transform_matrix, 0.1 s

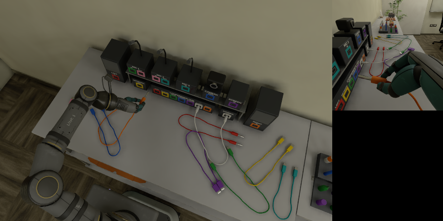R 511 109 167, 67 -22 -71, -32 -95 -1, 3, tips 13 28 104, 16 48 105, 5 38 53. Base. Camera 157 -150 1000, 39 17 -91, 37 -93 -1
matrix: 0.671 -0.318 0.669 0.511 -0.231 -0.948 -0.219 0.109 0.704 -0.008 -0.710 0.167; gripper: 0.003; thumb: 0.013 0.028 0.104; index: 0.016 0.048 0.105; middle: 0.005 0.038 0.053
base: 0.000 0.000 0.000

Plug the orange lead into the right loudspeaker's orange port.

matrix: 0.679 -0.285 0.677 0.512 -0.207 -0.958 -0.196 0.057 0.705 -0.007 -0.709 0.205; gripper: 0.000; thumb: 0.016 0.048 0.096; index: 0.018 0.028 0.096; middle: 0.005 0.038 0.054
